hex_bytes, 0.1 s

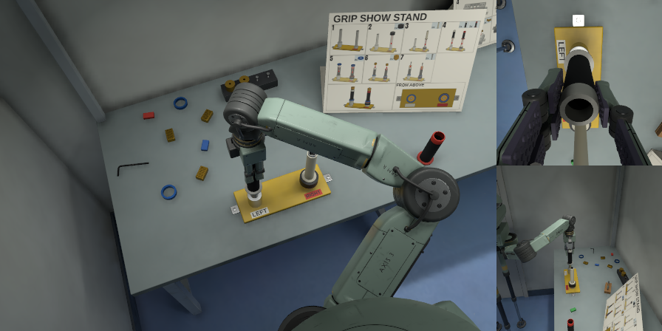R -47 884 471, -1 100 0, -30 0 95, 31. Base. Camera 1893, -5 88 48, 100 6 0

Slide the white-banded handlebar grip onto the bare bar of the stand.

80080387A801804743FFF800800800
